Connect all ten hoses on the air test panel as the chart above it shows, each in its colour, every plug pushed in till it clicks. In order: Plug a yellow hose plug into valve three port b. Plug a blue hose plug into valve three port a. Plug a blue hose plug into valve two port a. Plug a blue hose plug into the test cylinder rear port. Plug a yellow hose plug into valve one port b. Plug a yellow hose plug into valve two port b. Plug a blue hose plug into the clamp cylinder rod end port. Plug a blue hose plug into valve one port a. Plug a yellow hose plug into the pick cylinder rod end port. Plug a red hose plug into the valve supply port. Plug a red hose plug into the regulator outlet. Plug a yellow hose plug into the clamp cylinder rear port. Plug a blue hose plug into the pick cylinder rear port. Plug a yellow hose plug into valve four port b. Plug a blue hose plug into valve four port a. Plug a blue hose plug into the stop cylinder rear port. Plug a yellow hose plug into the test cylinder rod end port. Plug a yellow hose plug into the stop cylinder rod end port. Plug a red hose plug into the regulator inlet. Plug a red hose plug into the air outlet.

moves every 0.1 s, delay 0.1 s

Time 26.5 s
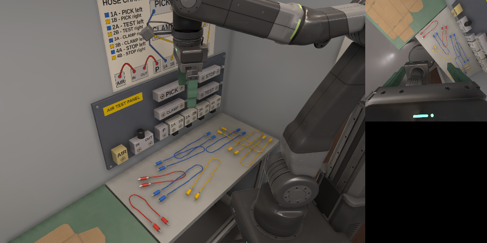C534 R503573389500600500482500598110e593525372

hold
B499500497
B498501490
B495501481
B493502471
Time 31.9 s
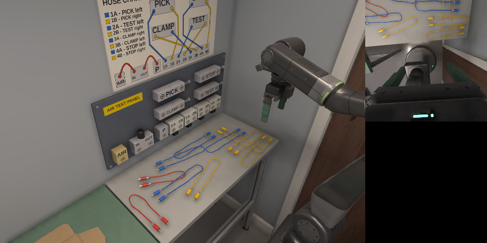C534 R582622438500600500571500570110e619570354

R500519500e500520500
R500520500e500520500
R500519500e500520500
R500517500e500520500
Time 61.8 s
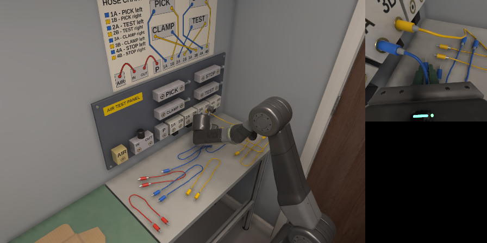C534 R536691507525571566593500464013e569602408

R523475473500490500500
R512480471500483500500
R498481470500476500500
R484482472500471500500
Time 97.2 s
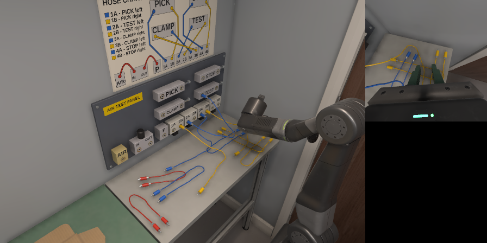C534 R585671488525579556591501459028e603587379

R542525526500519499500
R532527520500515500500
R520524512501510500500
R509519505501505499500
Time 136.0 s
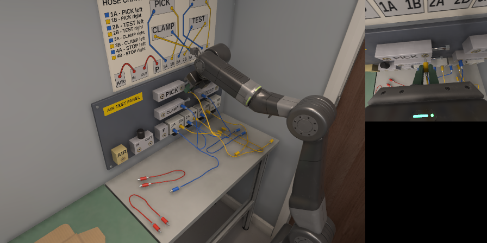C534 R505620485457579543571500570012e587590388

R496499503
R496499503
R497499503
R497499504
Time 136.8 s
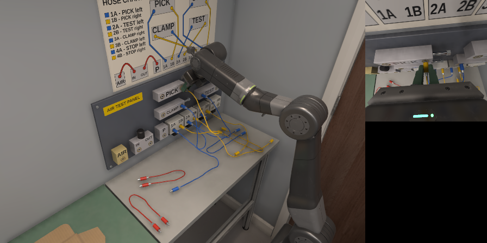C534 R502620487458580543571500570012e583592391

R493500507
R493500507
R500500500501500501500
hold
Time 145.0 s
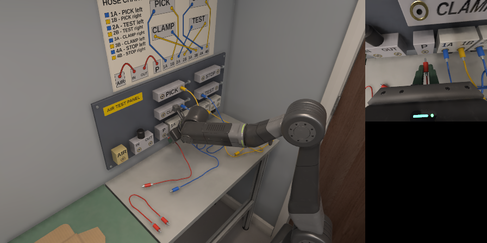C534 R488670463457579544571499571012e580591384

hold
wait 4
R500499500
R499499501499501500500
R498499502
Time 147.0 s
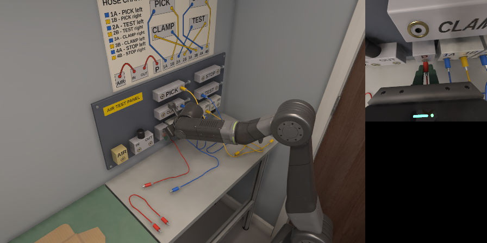C534 R483670468457579543571500570012e575593387

R494499505
R494499506
R494499505
R493499507
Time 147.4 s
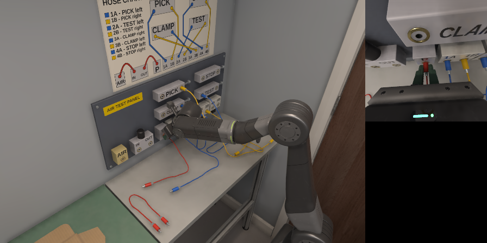C534 R482670469458580543571500570012e574594388

R500499500501500501500
hold
hold
hold
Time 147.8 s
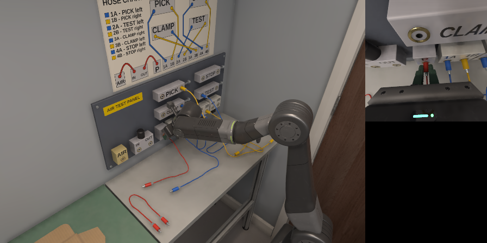C534 R482670469458580543571500570012e574594388

hold
hold
R501499500500500500500
hold
hold
hold
R501499500500500500516
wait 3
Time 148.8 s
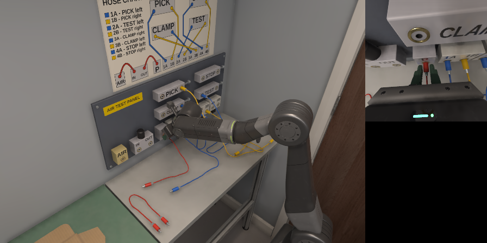C534 R482670469458580543571500570028e574594388

R502498498
R505494494500500501500
R510489489501498501500
R517483481501493500500
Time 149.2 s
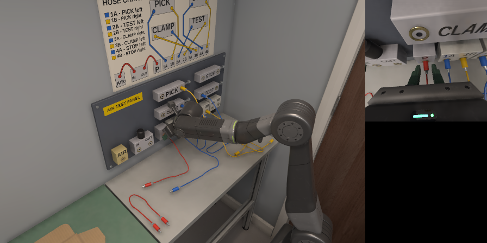C534 R483669468457579543571500570028e575593387

R518481472500487500500
R509487464500481500500
R496498459500476500500
R484508459499472500500
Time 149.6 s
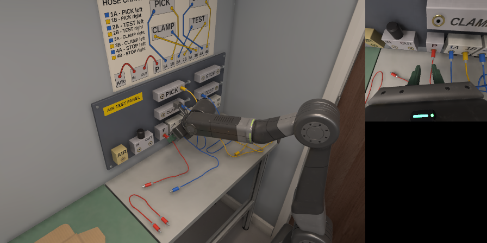C534 R488663454448579533553500585028e587589380

R477513461499469500500
R472517463500467500500
R471520465500467501500
R470523466499467501500
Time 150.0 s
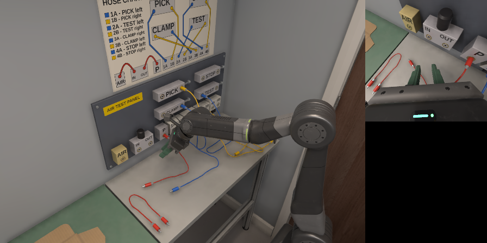C534 R478669437439579506508499600028e584590380

R471526468499469500500
R476529473499474500500
R483529480499480501500
R492524490500488501500
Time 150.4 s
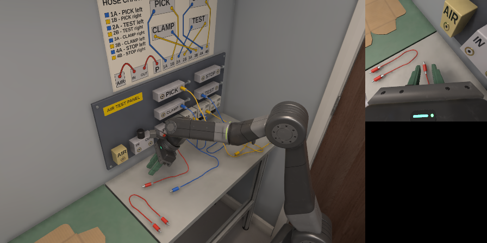C534 R466681424442579479467500594028e571595387

R498516497500495500500
R501507500
hold
hold
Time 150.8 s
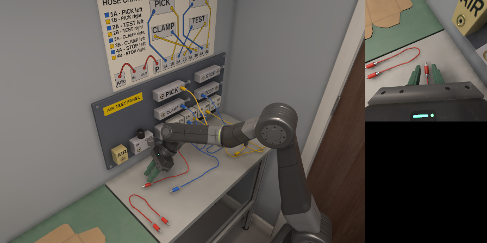C534 R465687423443578475459500591028e566597389

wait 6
R502499500
hold
R501499500
hold
hold
R501504499
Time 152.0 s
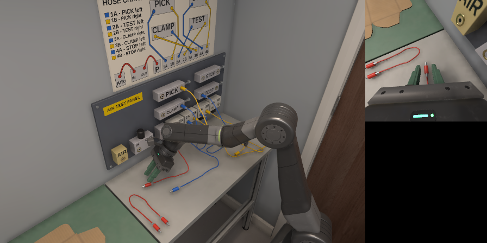C534 R465687423443578475460500591028e566598389

R501509499500499500500
R501516499
R501520500
R501518500501500500500
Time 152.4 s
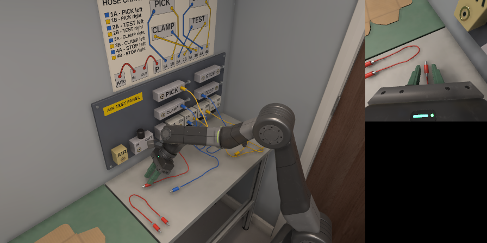C534 R465692423444579474459500591028e564599390

R502512500
R502505499
hold
R501500500500500500472
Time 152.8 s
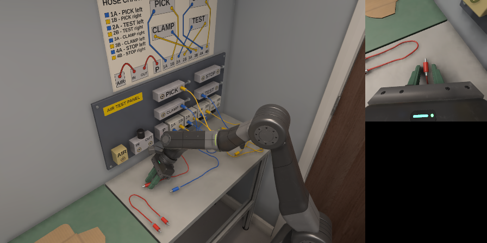C534 R465697423444579475459500591028e562600391

hold
hold
R500500500
hold
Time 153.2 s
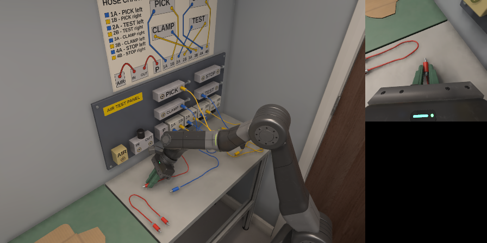C534 R465697423444579475459500591013e562600391

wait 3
R500493500
R501485500500501500500
R503472501500509500500
R506463503500519500500
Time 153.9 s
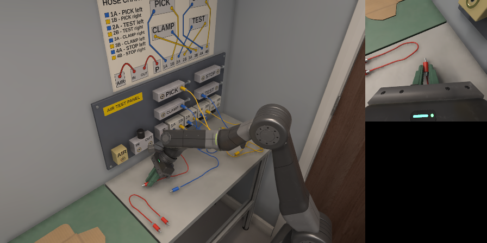C534 R465694423444579475459500591013e563599391

R512462508500526500500
R518468513500530500500
R520475515500530500500
R520480515501528500500
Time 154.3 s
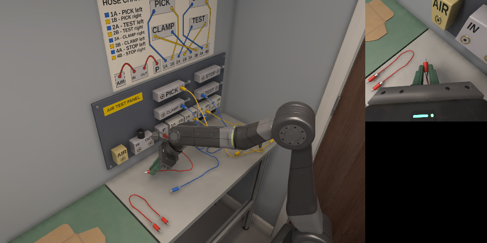C534 R469681426439579493489500599013e576592382

R520483516501527500500
R518485518500526500500
R513488523500527500500
R506490528500527500500
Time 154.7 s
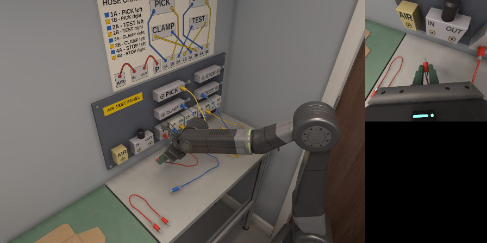C534 R478672434442579521535500594013e585589377

R493496530501525500500
R484501529501522500500
R483503522500514501500
R488502514500506501500
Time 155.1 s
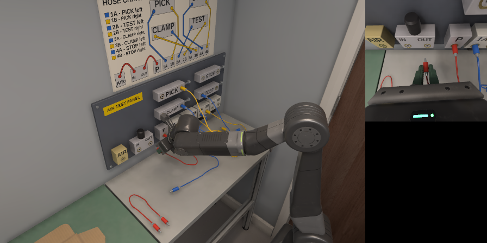C534 R476670446455579541567499574013e577591379

R495501507
hold
hold
hold
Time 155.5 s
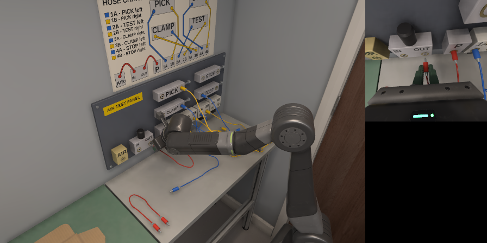C534 R473671450456579544571500571013e573593381

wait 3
R500499500
R499499501
R498499502
R498499502500501500500
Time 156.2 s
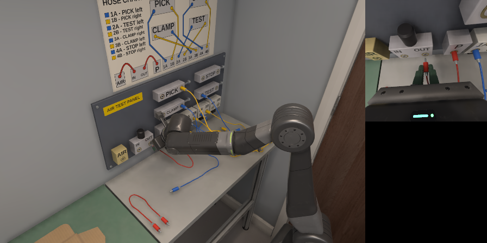C534 R472670450456579544571500571013e572593381

R498499502
R498499503
R498498504
R497498504
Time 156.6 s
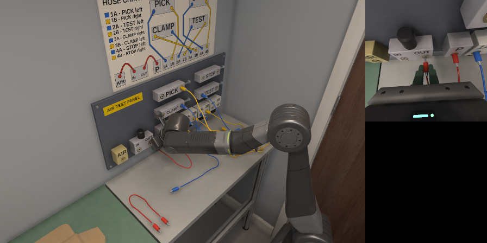C534 R471670452457579544571500570013e571594382

R497499503
R497500503
R496500504
R495500504
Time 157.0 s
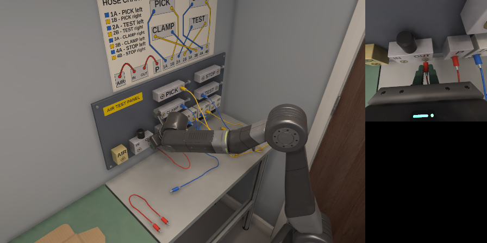C534 R469670453457579544572500570013e569595383

R495500504
R494500505
R494500506
R493500506
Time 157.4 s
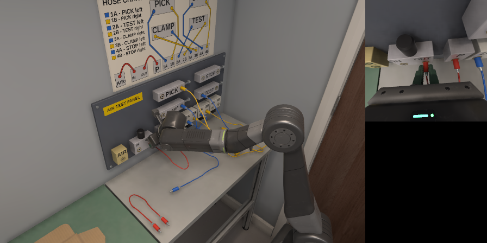C534 R468670454458579544572500570013e568596384

R493500507
R500500500500500501500
hold
R500500500501500501500
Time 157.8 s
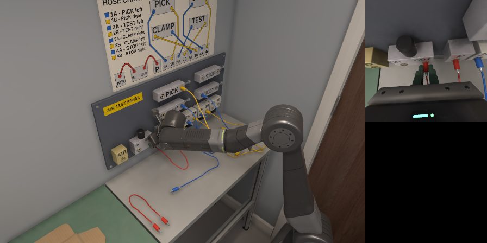C534 R468670455458580543572500570013e567596384

hold
hold
hold
R501499500
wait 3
R501499500500500500516
hold
hold
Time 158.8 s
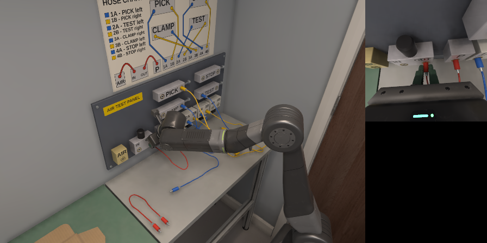C534 R468670455457579544572500570013e568596384

hold
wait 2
R501499499
R504496496500499501500
R508491492
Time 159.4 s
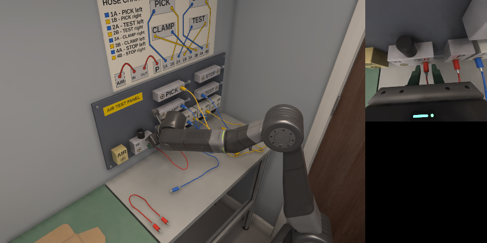C534 R468670455457579544572500570029e568596384

R517483483
R527478475
R538476471500494500500
R545479470500488500500
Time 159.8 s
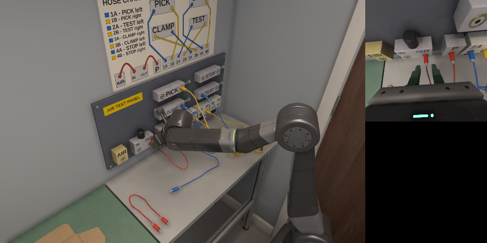C534 R475664448456579544571500570029e577591379

R551485472500484500500
R554491476500482500500
R553497484500481500500
R550501491499481499500
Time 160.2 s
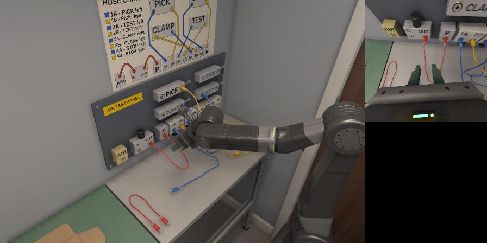C534 R496657436447578533554500584029e603586370

R546503498499481499500
R543504502500482499500
R541506504500482499500
R541506505500482499500
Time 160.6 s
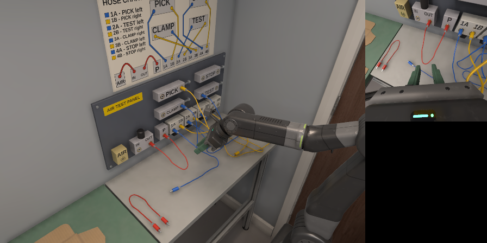C534 R517658434440578517528500596029e617586363

R543507508500481500500
R545508510499479500500
R548509513499477499500
R551510515500476499500
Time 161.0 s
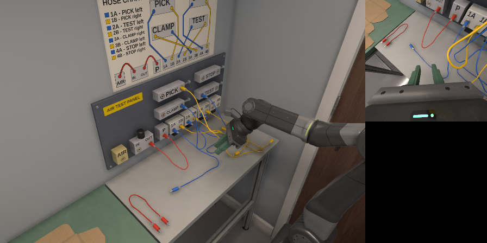C534 R536661436437578499499500600029e616586359

R554511517500476500500
R555513518499476499500
R553515522500476499500
R550516525500478499500
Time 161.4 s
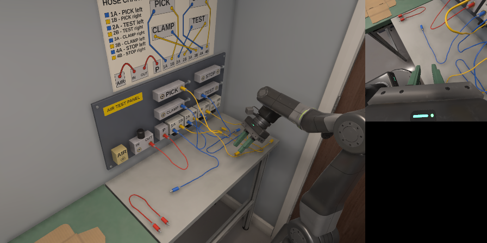C534 R556665442441578480467500595029e608586371

R537516529499481499500
R520516533499484499500
R497517535500487499500
R479518534500489499500
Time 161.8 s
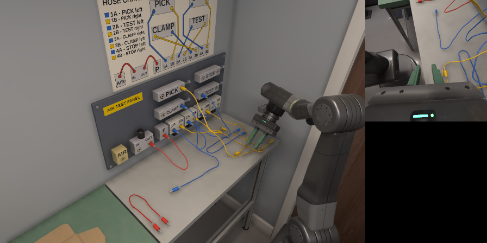C534 R575672456451578461438500578029e605589393

R475523529500493499500
R479527521501497500500
R488524511
R496518503
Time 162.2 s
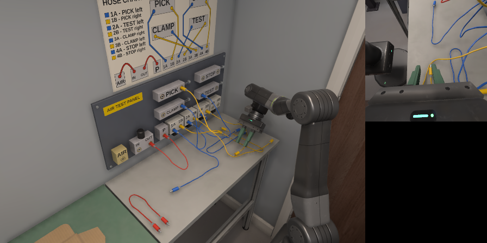C534 R566683469457578455429501570029e599595411

R500509499500501500500
hold
hold
hold
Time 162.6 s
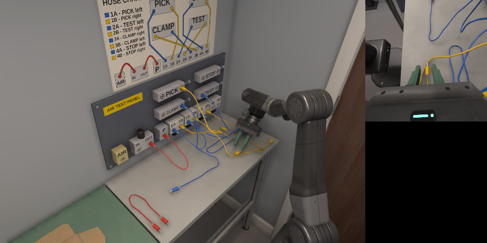C534 R565688470456578456429501571029e598597414

hold
hold
R500500499
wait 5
R499499499
hold
hold
hold
R501502500501502500497
R501506501501504500500
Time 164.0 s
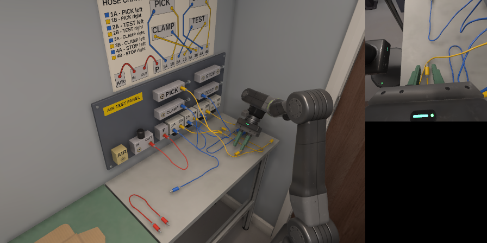C534 R565688470456578456429501571029e598597413

R501513501501504500500
R500519500500503500500
R500516499
R500510499501500500493
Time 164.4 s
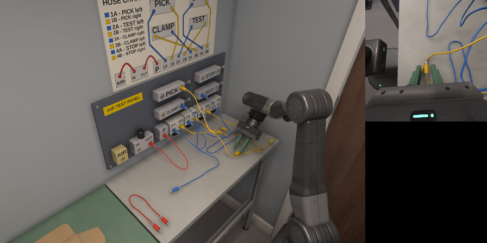C534 R565693470454578459433500574026e598598415

R500505500501500500500
R499501500
R499499501
R498499501
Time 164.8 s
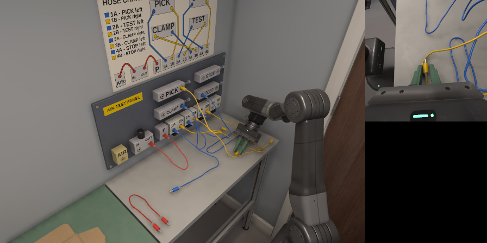C534 R565696471454579459433500575019e597598417

R498499502
R498500501
R499502500
R500503500500500500481
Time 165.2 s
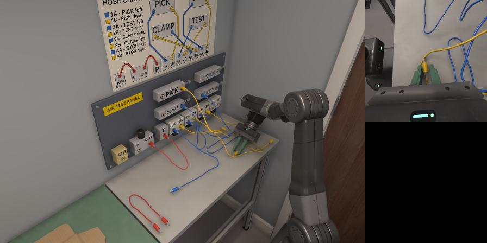C534 R564696472454579459433500575019e597599417

R500503499
hold
hold
hold
